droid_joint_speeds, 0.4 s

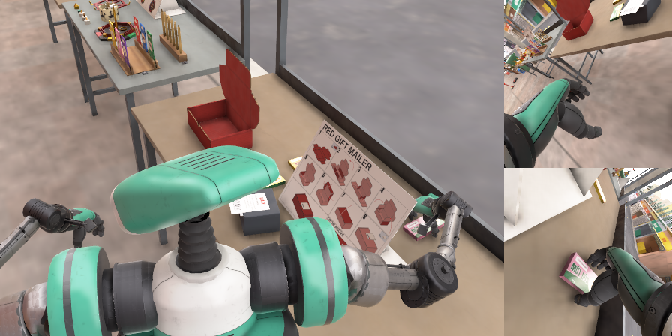R joints 13 61 10 54 87 -51 -76, 464 -693 18, 17 -30 -94, 92 38 4, 73, tips 15 4 125, 21 91 126, 4 91 125, -13 92 121, -28 94 108. L joints 10 73 -6 128 67 -61 13, 443 260 138, 1 0 -100, -89 45 -1, 73, tips 15 -3 124, 21 -91 126, 4 -91 125, -13 -91 121, -28 -92 108. Torso joints 242. Base. Camera -565 20 1111, 78 -14 -61, -18 -98 0

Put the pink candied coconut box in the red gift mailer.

[0.07, -0.03, -0.03, -0.07, 0.00, 0.00, -0.05, 0.40, 0.002, 0.032, 0.001, 0.001, -0.018, 0.003, 0.000, -0.014, 0.000, 0.000, 0.000, 0.000, 0.000, 0.000, 0.000, 0.04, -0.02, -0.04, 0.00, -0.01, -0.02, 0.00, 0.24, 0.000, 0.000, 0.000, 0.000, 0.000, 0.000, 0.000, 0.000, 0.000, 0.000, 0.000, 0.000, 0.000, 0.000, 0.000, 0.000, 0.000, 0.000, 0.000]
